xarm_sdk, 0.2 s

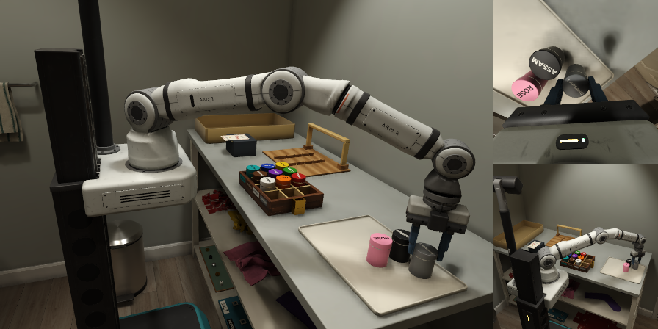R 594 -523 64, 0 0 -100, 72 -70 0, 47. Base. Camera -27 -955 497, 35 87 -36, 93 -36 4
arm.set_servo_cartesian([594.0, -523.2, 64.4, -179.8, 0.2, 45.8])
arm.set_gripper_position(367)
base.move(0.0, 0.0, 0.0)

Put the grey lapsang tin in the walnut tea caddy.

arm.set_servo_cartesian([594.3, -523.4, 100.8, -179.9, 0.1, 45.8])
arm.set_gripper_position(323)
